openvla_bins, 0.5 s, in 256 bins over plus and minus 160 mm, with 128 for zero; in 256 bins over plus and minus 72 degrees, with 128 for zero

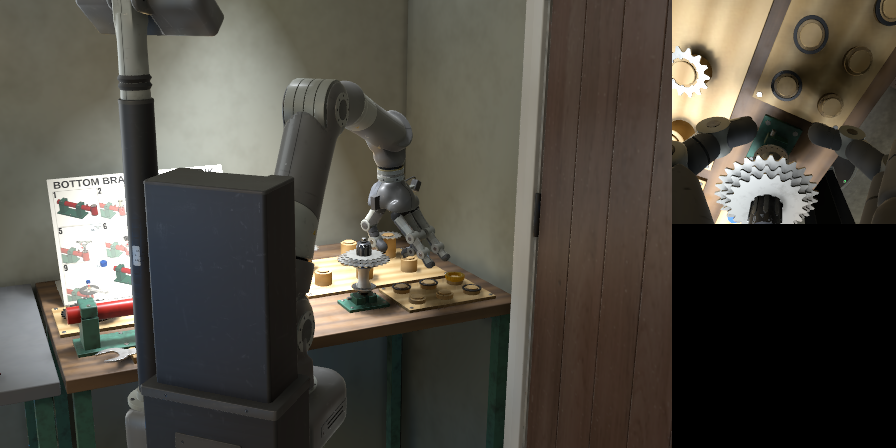R 135 66 1964, 7 94 32, 72 17 -67, 46, tips 0 -37 161, 30 119 162, 0 33 160, -30 124 157. Base. Camera 683, -1 -96 -26

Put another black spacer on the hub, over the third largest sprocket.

141 164 148 123 144 139 76 128 129 128 128 128 129 128 128 128 128 128 129 128 128 128
